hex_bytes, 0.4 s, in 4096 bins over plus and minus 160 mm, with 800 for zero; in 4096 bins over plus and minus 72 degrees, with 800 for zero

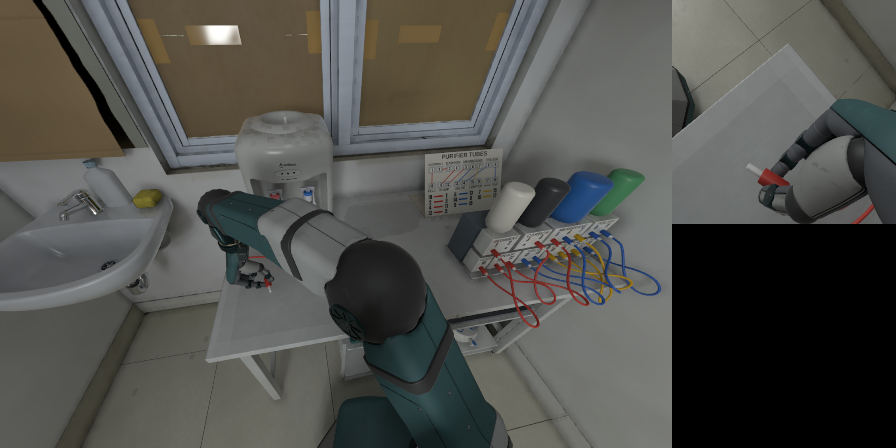R -184 502 339, 61 78 14, -75 62 -23, 3, tips 16 33 124, 16 58 125, 7 45 63. Base. Camera 1397, 0 66 75, 100 0 0

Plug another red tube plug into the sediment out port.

B22A27AE78E4840620FFF81487C7C081B78D7BE800800800800800800
